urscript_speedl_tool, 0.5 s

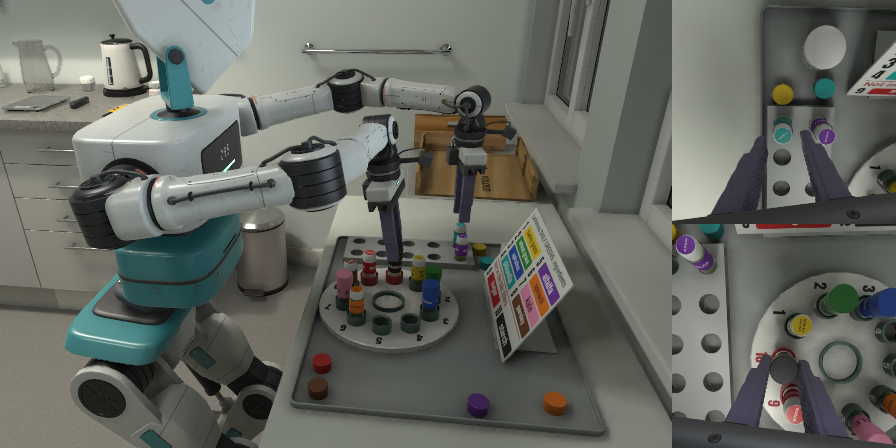R 117 550 989, 15 99 -4, -31 1 -95, 32. L 285 531 1133, -1 100 0, 3 0 -100, 41. Base. Camera 642, -1 44 90, 100 1 0

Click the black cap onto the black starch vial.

speedl(in_tool([-0.001, 0.000, 0.010, -0.01, -0.01, 0.00]), a=5) # right
rq_move(211) # right
speedl(in_tool([0.000, 0.000, 0.000, 0.00, 0.00, 0.00]), a=5) # left
rq_move(174) # left
set_base([0.000, 0.000, 0.000])
